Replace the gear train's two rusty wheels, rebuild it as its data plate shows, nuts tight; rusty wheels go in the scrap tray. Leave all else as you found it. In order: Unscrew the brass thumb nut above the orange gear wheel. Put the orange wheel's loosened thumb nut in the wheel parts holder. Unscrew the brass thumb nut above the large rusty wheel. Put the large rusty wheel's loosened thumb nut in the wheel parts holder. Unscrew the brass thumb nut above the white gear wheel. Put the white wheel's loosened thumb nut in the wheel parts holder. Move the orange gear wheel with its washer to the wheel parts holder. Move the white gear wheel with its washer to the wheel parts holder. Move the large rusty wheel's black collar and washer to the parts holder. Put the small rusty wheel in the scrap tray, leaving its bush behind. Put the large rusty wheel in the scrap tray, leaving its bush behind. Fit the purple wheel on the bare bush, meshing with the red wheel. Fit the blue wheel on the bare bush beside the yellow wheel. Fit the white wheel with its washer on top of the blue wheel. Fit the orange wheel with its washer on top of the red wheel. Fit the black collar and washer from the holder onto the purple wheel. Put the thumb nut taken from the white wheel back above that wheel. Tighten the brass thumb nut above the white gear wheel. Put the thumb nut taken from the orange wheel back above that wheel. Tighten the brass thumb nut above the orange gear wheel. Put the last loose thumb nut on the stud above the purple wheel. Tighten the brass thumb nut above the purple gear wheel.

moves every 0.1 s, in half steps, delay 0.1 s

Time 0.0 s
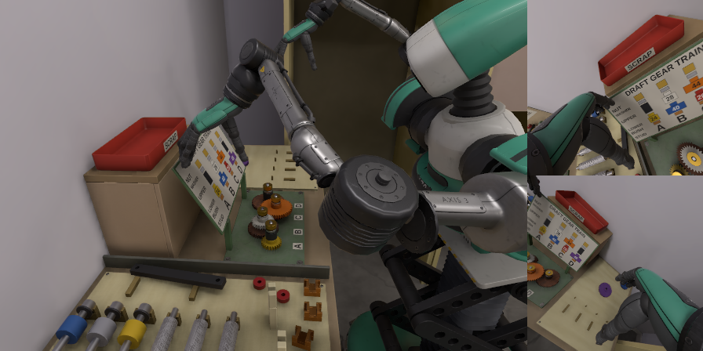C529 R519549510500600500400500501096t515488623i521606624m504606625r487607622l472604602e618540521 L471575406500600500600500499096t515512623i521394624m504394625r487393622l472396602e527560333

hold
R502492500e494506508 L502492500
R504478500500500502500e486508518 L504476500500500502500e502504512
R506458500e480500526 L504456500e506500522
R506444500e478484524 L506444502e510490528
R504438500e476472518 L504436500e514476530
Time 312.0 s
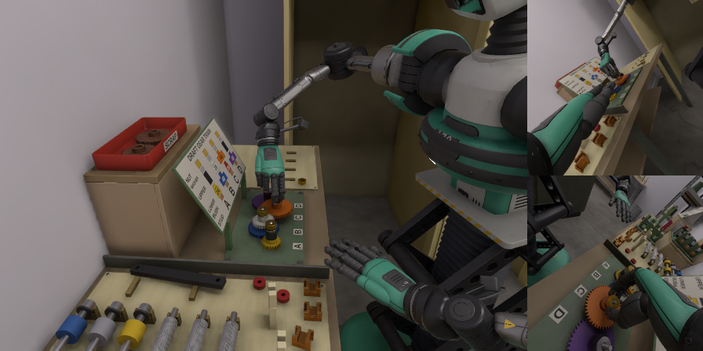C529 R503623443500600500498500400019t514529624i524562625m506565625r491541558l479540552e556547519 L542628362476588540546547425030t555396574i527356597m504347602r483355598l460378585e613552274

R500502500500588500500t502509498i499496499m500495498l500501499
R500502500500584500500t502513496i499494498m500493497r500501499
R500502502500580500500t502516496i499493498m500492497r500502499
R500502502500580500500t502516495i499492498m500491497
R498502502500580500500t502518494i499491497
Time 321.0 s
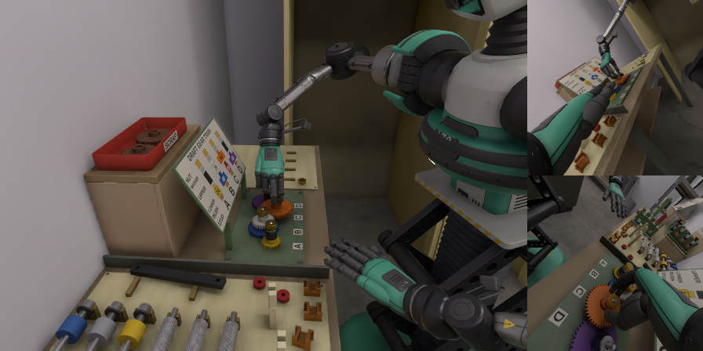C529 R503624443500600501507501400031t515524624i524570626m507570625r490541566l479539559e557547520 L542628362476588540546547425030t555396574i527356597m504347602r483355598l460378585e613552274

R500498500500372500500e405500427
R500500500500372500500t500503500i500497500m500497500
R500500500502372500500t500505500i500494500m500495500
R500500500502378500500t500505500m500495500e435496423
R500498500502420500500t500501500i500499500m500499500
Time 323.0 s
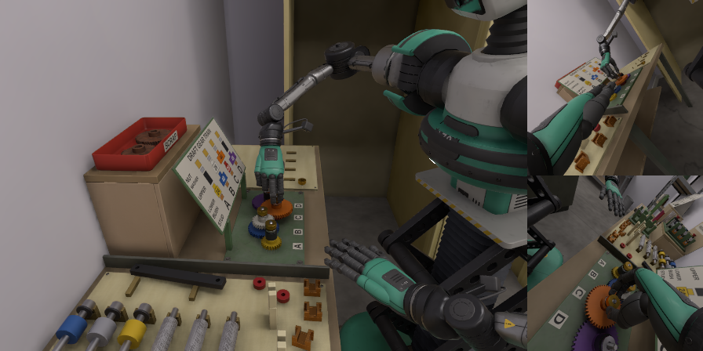C529 R503624443500600501486501401018t515530624i524563624m506565624r490542557l479541552e558547520 L542628362476588540546547425030t555396574i527356597m504347602r483355598l460378585e613552274

R500502500500584500500m499488496r500501499
R500502500500580500500
R500502500500580502500t503521492
R498502500500582502500
R498502502500582502500t502520493i499491497m500489496
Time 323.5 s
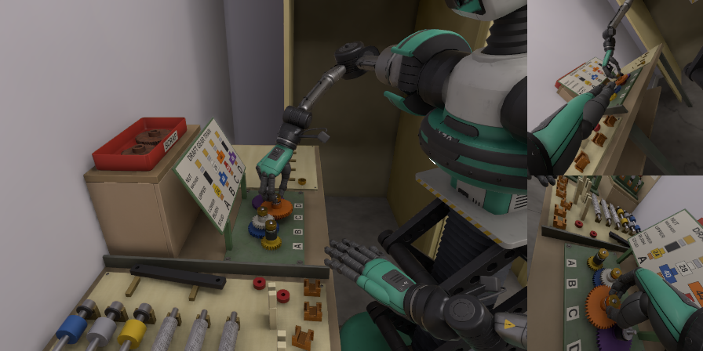C529 R503624443500600500425500433018t515531623i523563624m505565625r490543556l478542551e567548524 L542628362476588540546547425030t555396574i527356597m504347602r483355598l460378585e613552274

R496500502500588500500
R496502502500606500500t501519493m500490496
R496502502500622500500t501519494
R496500502500628502500t501518494m500491496e389514430
R496502502500630500500e387510416
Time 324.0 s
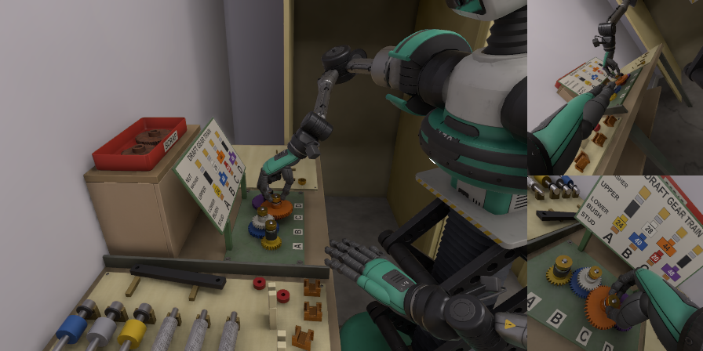C529 R503624442500600499401500514018t516530624i524563624m505564624r490543556l478542551e556550519 L542628362476588540546547425030t555396574i527356597m504347602r483355598l460378585e613552274

R496502504500630500500
R498500504500630500500t501520493i499492498e419520411
R498500502502628498500
R498500502502610498500t501513496i499496499m500495498
R500500502500564498500t501502500i500499500m500499500
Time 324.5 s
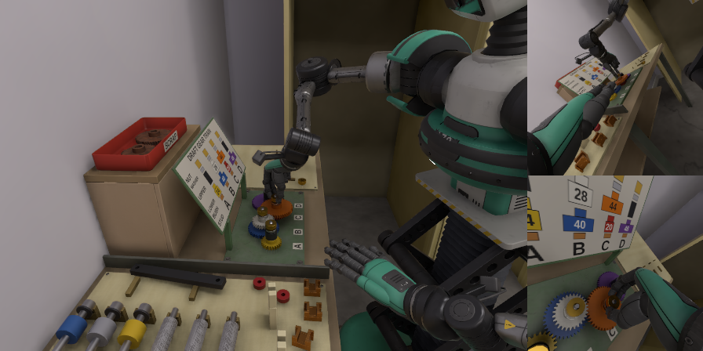C529 R502624442499600500467500594018t514530624i524562624m506564624r490543556l478542551e534554499 L542628362476588540546547425030t555396574i527356597m504347602r483355598l460378585e613552274

R502500502500508498500t502499500i500501500m500500499
R502500502500448498500t502498500i500502500m500501500e512480524
R502500502500408498500t502499500i500503500m500502500
R502500502500390500500t500498500i500503500m500503500
R504500502502386500500m500501500e561474571
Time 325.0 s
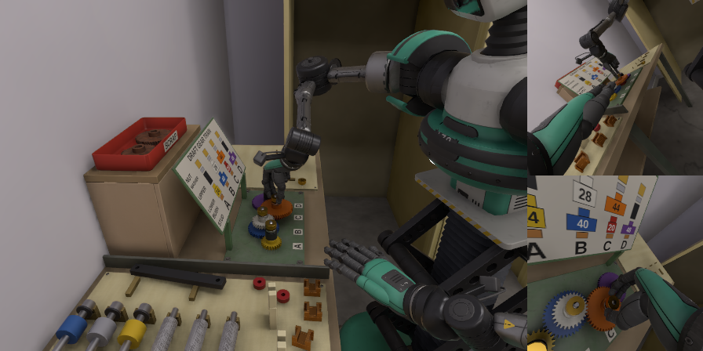C529 R502624443500600500445500584024t517526624i524564625m506566624r490543556l478542551e534554499 L542628362476588540546547425030t555396574i527356597m504347602r483355598l460378585e613552274

R504500502502386500500
R502498500500384500500t499505500i500498501m500498501r500498510l501497509
R502500500500384500500m500497501
R500498500500400502500i500497500
R500496500498440502500t500504499i499497499m500499500
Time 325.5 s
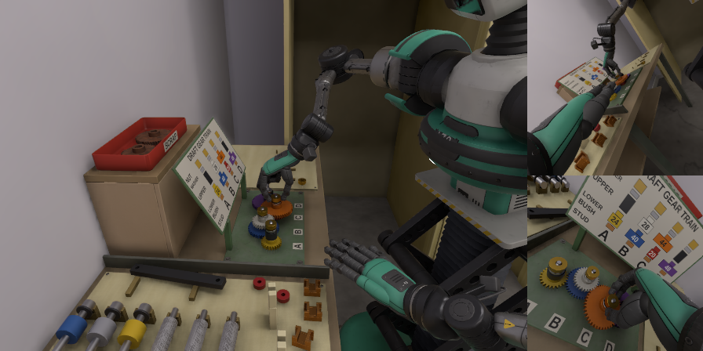C529 R503624443500600501400500502022t515528624i524565626m506565625r490540565l479539559e553549517 L542628362476588540546547425030t555396574i527356597m504347602r483355598l460378585e613552274

Rt502524492i498486496m500491496r500500499l500501498
Rt504538482i497479492m500483492r500500497l501500497
Rt503532487i497482494m500487494l501500497
R500498500500504500500t503528489i497484494r500500497l501500497
R498498498500536500500t503528489i497483494r500500497
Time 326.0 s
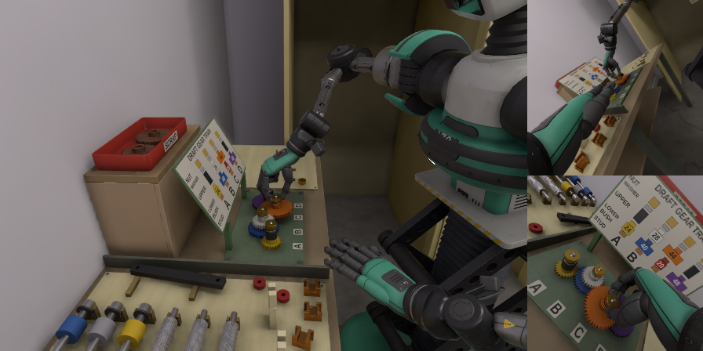C529 R503624443500600500401500485018t515530624i524564625m506563624r490540563l479539557e560549522 L542628362476588540546547425030t555396574i527356597m504347602r483355598l460378585e613552274

R498500500500576498500t503526490i497485495m499489496l500500498e429502459
R498500500500604500500t503522492i497487496m499491497r500500497l500500498
R498498500500614500500t505521493i497489496m500492497l500500498e401508425
R498498502500618500500t506518495i498490497m500493498r500501497l500501498
R498498502500618500500t507516496i498491498m500494498l500501498
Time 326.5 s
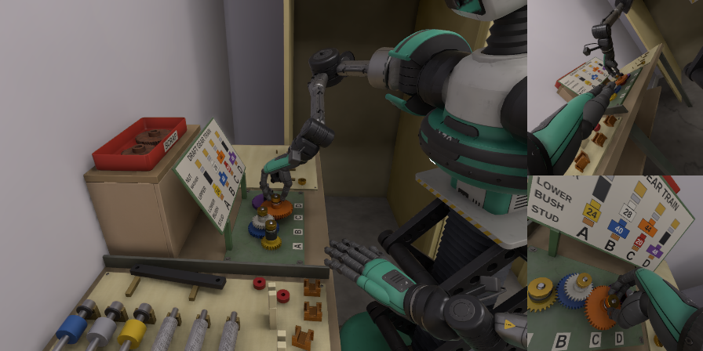C529 R503624443500600499416500554018t511530624i524563625m506563625r490540559l479539553e545550511 L542628362476588540546547425030t555396574i527356597m504347602r483355598l460378585e613552274

R498498500500616500500t509514496i498492498m500496498r500501498e441524427
R496500498500612500500t511512497i498495498m500498499r500501498l500501499
R496498498502580498500t512509498i498496498m500499499
R496498498502540498500t512507499i498496499r499501499l500501499
Rt514509498i498494498m500497499r499501500
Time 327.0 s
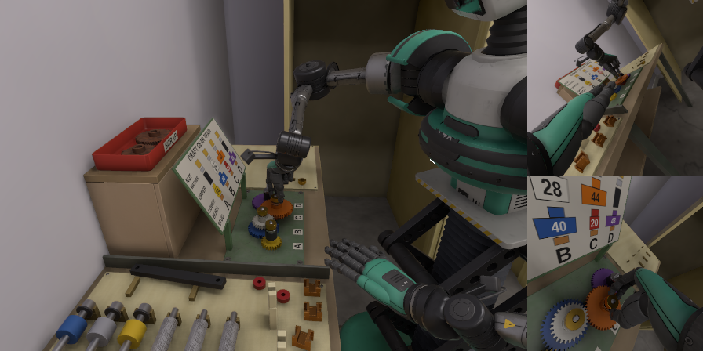C529 R503624443500600500483500598018t507530623i524563625m506563624r490542556l478541551e532556495 L542628362476588540546547425030t555396574i527356597m504347602r483355598l460378585e613552274

Rt516515496i498491497m500495498l500501500
Rt516516496i498490497r500501500
Rt510510498i499494498m500498499
Rt501501500i500499500m500501501r500499500
R494498498498500502500t499499500i500501500m500502501r500499500l500499500
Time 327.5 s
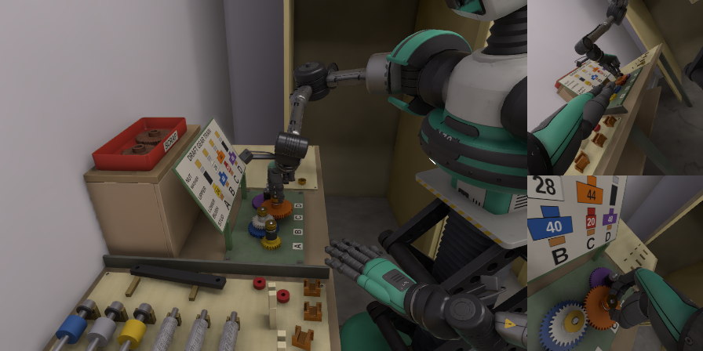C529 R503624443501600501485499599017t508530623i524564625m506561624r490543556l478542551e531557494 L542628362476588540546547425030t555396574i527356597m504347602r483355598l460378585e613552274

R494498498498498502500t500498500i500502500m500503500
R496492498t501500500i500500499m500501500e498488500
R498474500t502499500i500501500m500501500e496472500
R500456512500490500500t503495500i500505500m500505500r500500501l501500501e506460518
R503446540500466498500t506491501i500509501m500511500r500499502l501498503e533456552
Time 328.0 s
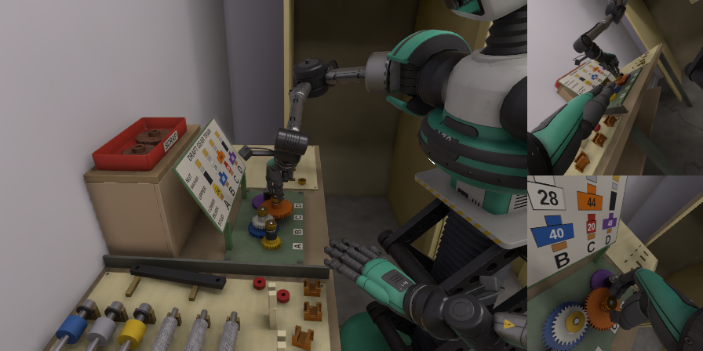C529 R502621443499600500483500599022t507528623i524566625m506565625r490542556l478541551e531554495 L542628362476588540546547425030t555396574i527356597m504347602r483355598l460378585e613552274

R503456572500440498500t506492501i500507500m500509500r500499506l501499505e571462591
R506476600500418498500t505496501r500499504e620478622
R510496610500406500500t503499500l500500502
R516506610502398500500t502500500m500500501r500500502l500500502
R522508602502396502500
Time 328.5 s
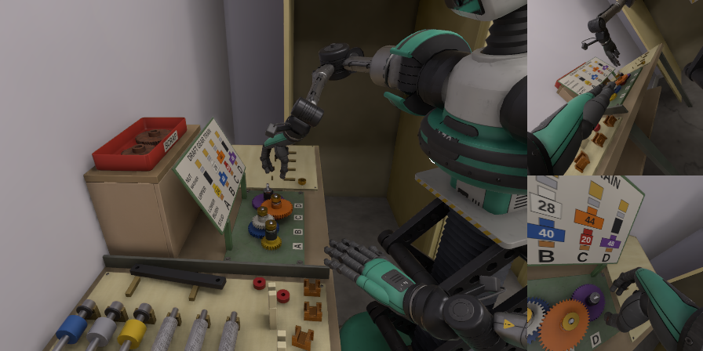C529 R503614463501600499430501571039t514520624i524573625m506574625r490541561l478540556e553547517 L542628362476588540546547425030t555396574i527356597m504347602r483355598l460378585e613552274

R535512593500394500500r500500502
R549516587498396500500r500500502l501500502e712458513
R555514571498410502500r500500502e662438490
R555512553500428502500r500500502
R553512537500438502500l500500501
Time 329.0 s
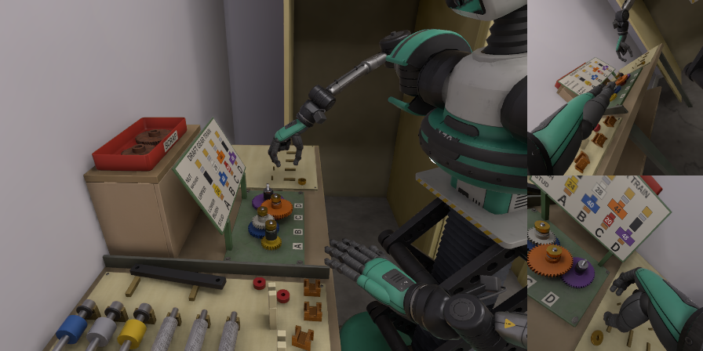C529 R514617484501600500400501495039t514520624i524573625m506574626r490541565l479539559e603541528 L542628362476588540546547425030t555396574i527356597m504347602r483355598l460378585e613552274

R550518531498442500500
R542530527498448500500
R534542523500454500500
R528548518500460502500
R518546510500474502500
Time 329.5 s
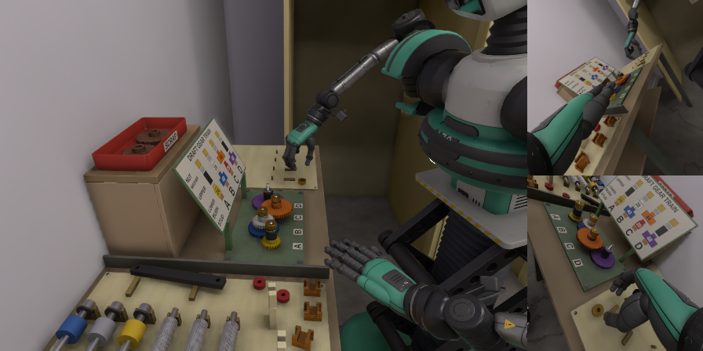C529 R525624491500600500412500453039t514520624i524573625m506574626r490541566l478539560e611527524 L542628362476588540546547425030t555396574i527356597m504347602r483355598l460378585e613552274

R508538502500486500500
R502522498
hold
hold
R500500500
hold
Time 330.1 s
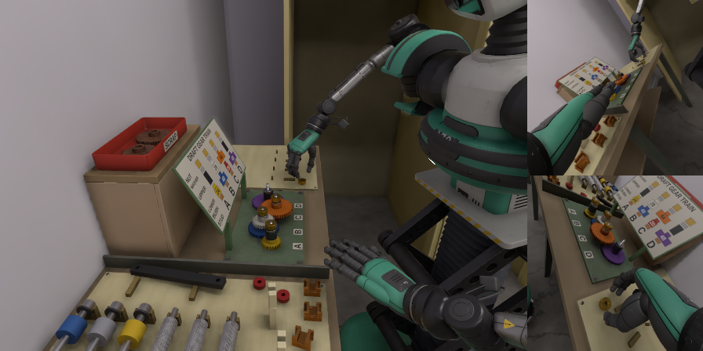C529 R526630492500600500416500445039t514520624i524573625m506574626r490541566l478539560e609531526 L542628362476588540546547425030t555396574i527356597m504347602r483355598l460378585e613552274

R500512500
R500528498
R500538498498500500500
R498536498
R500524500
